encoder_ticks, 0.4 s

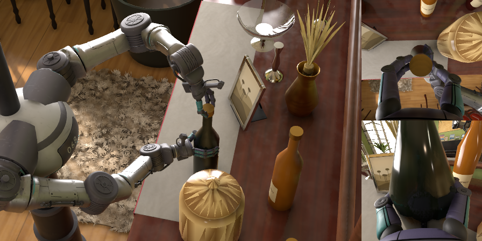R joints 57 -20 81 46 -46 42 28, 430 204 154, 84 55 0, 55 -84 0, 58, tips 0 -34 96, 8 36 97, -8 36 97. L joints 100 46 100 93 84 91 -50, 420 195 293, 34 -3 -94, -11 -99 0, 25, tips 0 17 96, 8 -18 97, -8 -19 97. Torso joints 463. Camera 578 -795 1441, -15 63 -77, 98 22 0
2702,1821,2971,2567,1525,2531,2364,58,0,-34,96,8,36,97,-8,36,97,3180,2575,3183,3101,3008,3087,1475,25,0,17,96,8,-18,97,-8,-19,97,463

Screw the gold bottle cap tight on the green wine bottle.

2701,1820,2969,2565,1523,2531,2366,43,0,2,86,8,4,92,-8,4,92,3167,2597,3201,3063,3084,3053,1163,9,0,-7,84,8,2,89,-8,2,88,463
